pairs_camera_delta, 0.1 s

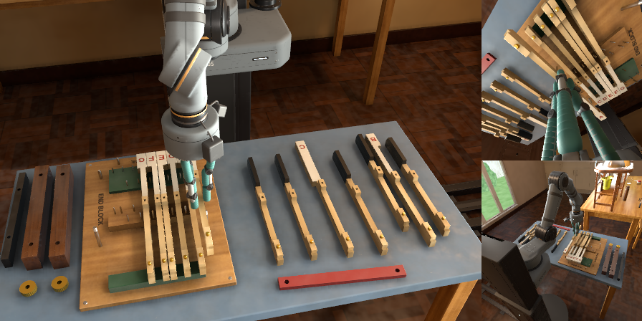R -86 72 995, 1 75 66, -98 14 -14, 20. Base. Camera 840, 0 -74 -67

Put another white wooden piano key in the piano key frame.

position x=-50 y=+6 z=-6 rotation rx=+0.0 ry=-0.1 rz=+0.3 grip=-8
